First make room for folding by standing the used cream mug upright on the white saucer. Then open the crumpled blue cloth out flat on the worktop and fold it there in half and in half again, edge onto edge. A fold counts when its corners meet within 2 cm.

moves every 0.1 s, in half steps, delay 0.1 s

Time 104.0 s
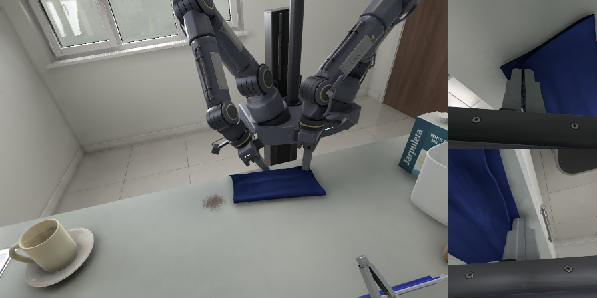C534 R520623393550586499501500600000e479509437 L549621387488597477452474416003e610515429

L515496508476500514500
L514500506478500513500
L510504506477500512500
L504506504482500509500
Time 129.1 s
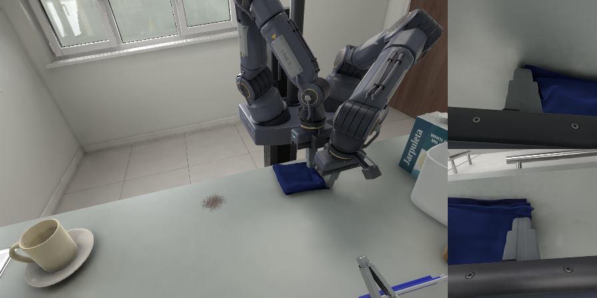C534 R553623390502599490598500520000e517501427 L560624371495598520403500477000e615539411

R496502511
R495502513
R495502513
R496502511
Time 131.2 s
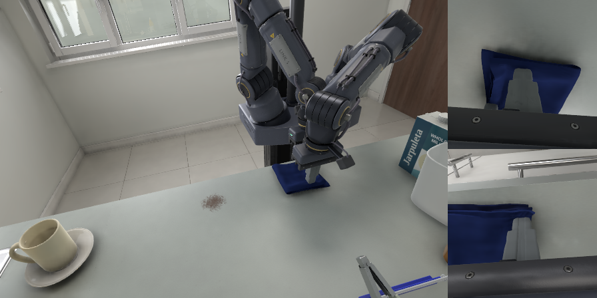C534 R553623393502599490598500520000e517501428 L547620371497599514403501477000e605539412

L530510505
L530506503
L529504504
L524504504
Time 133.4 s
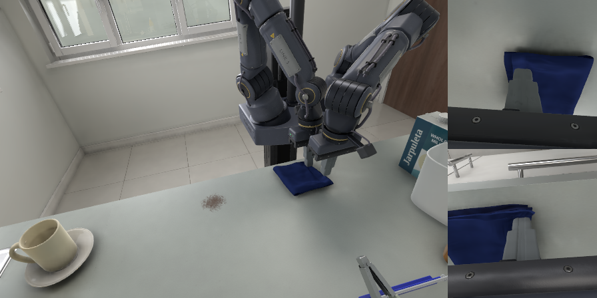C534 R552623393502599490598500520000e516501429 L557613371497599514403501477000e613532415

R502480504 L523476497
R505470506498502501512 L531466496500498500528
R510462511496506506500 L540456496497494499500
R517460521496510511534 L550450497494490496540
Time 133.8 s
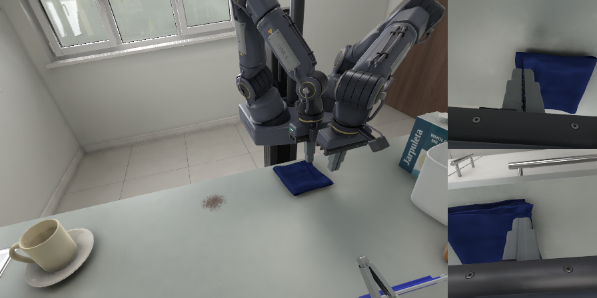C534 R553617394500599489598502518001e515499433 L563607370497599513403501475016e618528417

R525458528495516516500 L560446499489484496527
R531458536495518521540 L564446502489480496528
R532462538495520521527 L563448505488480495500
R529466532495518521515 L557454503488482495503
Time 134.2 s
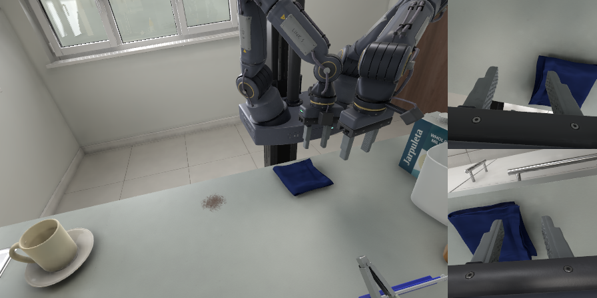C534 R559609400485598486599515505057e521496439 L576596370499600505407501462058e626519425

R521474525496514515500 L541464502492486497500
R513484518498508510500 L528476502495492498500
R504492509497504504500 L512490501497496499500
L503496501
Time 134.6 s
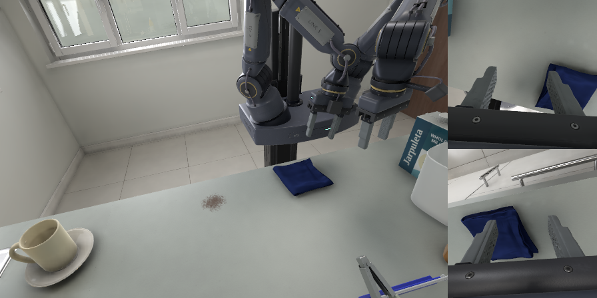C534 R563605404476596485597523498059e525496440 L582590370500600500410500456060e630515430

R498500501500500500500
hold
R500500500500500500495 L499502503500500500494
R496502497498496496500 L491510504503502501500
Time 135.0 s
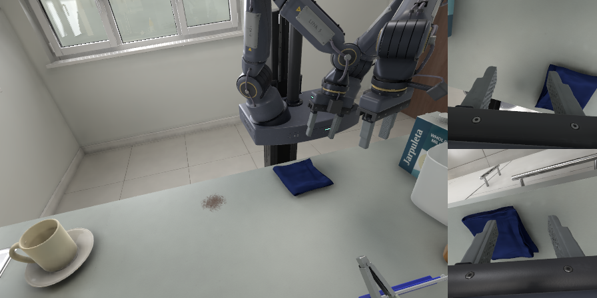C534 R562605404476596485597524498059e525496440 L582590370500600500410500455060e630515430

R491508491498494492478 L482524509508506503478
R486516480496488488500 L469542513513512505500
R481522471492484484464 L461558515516516505482
R478524469491482482500 L453566517520518508500
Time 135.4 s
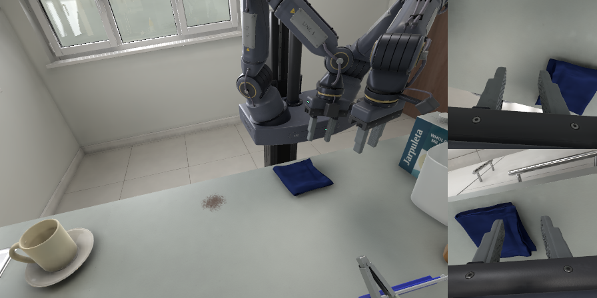C534 R560608400486597481599516505028e521496440 L577599372498600509407501463024e627520424

R476524470492482479479 L452568520520518508484
R479526470493482481500 L455566518519516506500
R480524474492484484500 L458562519517514507500
R484524481495488489500 L467552514512510505500
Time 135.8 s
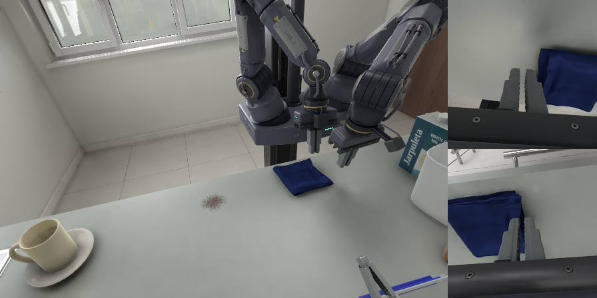C534 R555614393502597474599503517005e515496439 L567613375495597524403501474006e622531415

R489524487496494493500 L479546511506506504500
R492526493 L487538509
R496526496 L492532506
R496524497 L494522505500500500504
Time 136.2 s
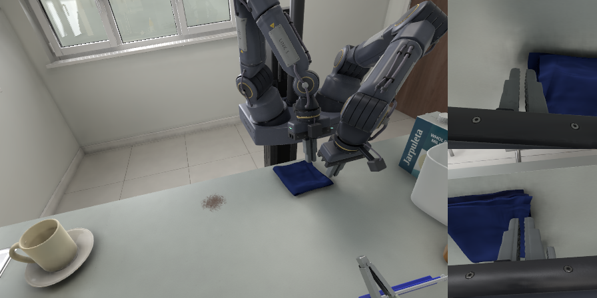C534 R553619391505596473598500520005e517498435 L563622377494596527403500477006e619536412

R498520501 L496516504500500500504
R496512506 L499506503500500500504
R496506511500498500497 L501502502500500500504
R495504513 L501504502500500500504
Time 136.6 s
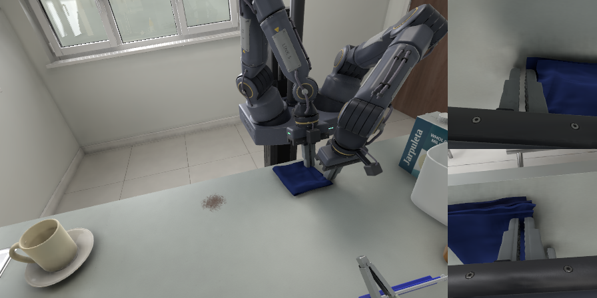C534 R552623391506596473598500520005e520498434 L563624377494596527403501477006e619537412

R495502513500500500500 L501504502500500500504
R496502509500500500508 L501502502500500500504
R498502505 L501502502500500500497
hold
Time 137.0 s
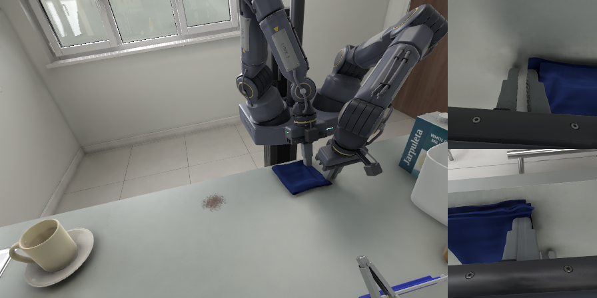C534 R552623393506596473598500521000e520498434 L563624377494596527403500477009e619538412

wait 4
R500502504
R498502505
R497500508
R496498511
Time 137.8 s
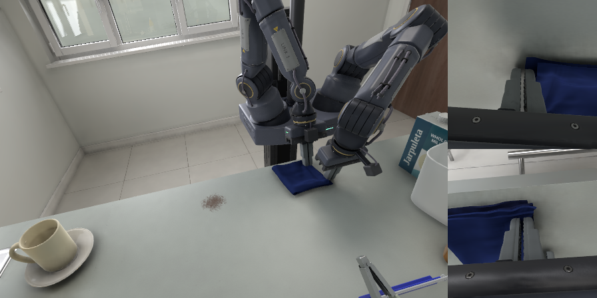C534 R552623393506596473598500521003e520498435 L562624377494596527403500477004e619538412

R496492511
R500484509500500500506 L503500501499500498505
R502476508 L503490501
R504468509500502500518 L506476499500498500515
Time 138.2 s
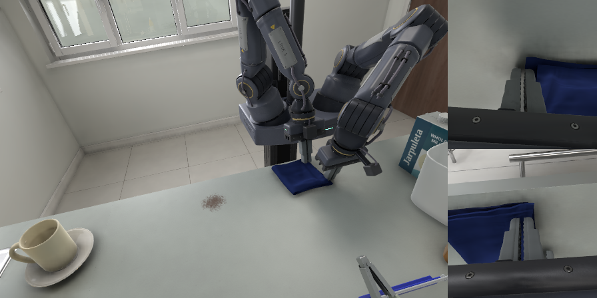C534 R551620395506596473598500520008e516497438 L563623377495596527403501477004e618537412

R509464513501504502500 L513458496497498499500
R514460520503504501516 L523442493493496499518
R519460524503508501500 L535430489489494496500
R521462528505512502519 L546426488487492495522
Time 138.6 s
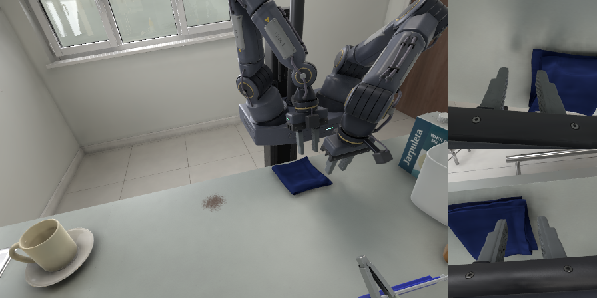C534 R554612398505596474599500517037e511495444 L567612375495597523403501474036e622530416

R522462531507514501500 L551424486484490495500
R521464530507512501509 L548428485485490496510
R516472523504510500500 L537442488489492496500
R510482515503506501500 L524462495492496497500
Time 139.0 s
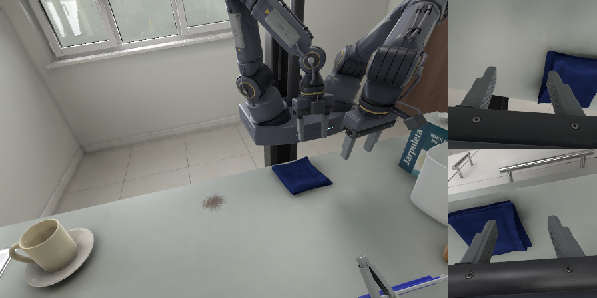C534 R558604404502598478600500508060e508494448 L577597372496599512405500468060e628521423

L513480498
R502496504
hold
hold
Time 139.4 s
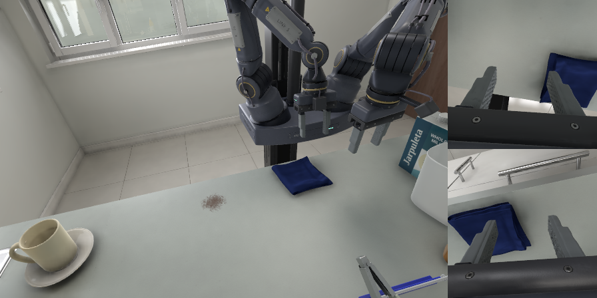C534 R559603405501598479600500507060e508494448 L578595372497599510406500467060e629520425

L499500503
hold
L499500503
L499500503
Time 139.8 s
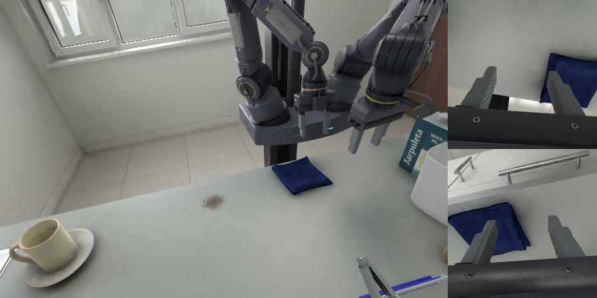C534 R559603405501598479600500507060e508494448 L578595372497599510405500467060e629520425

hold
hold
hold
hold
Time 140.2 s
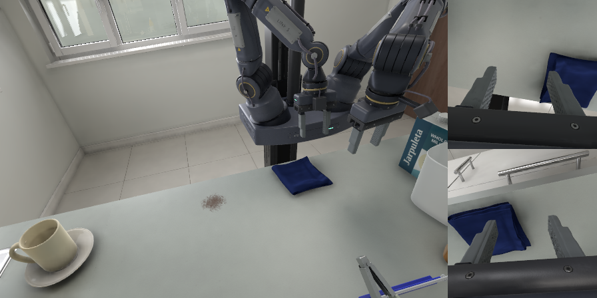C534 R559603405501598479600500507060e508494448 L578595372497599510405500467060e629520425

done
